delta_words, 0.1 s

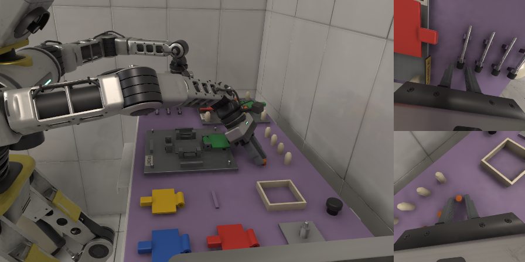R 190 430 710, 59 77 -25, -39 -1 -92, 26. L -62 425 1118, -1 100 1, -99 -1 -13, 27. Base. Camera 461, 1 44 90, 100 -3 0

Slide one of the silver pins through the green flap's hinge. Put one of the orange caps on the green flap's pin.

R right 1 down 1 close 26 L down 1 close 17 B500500500
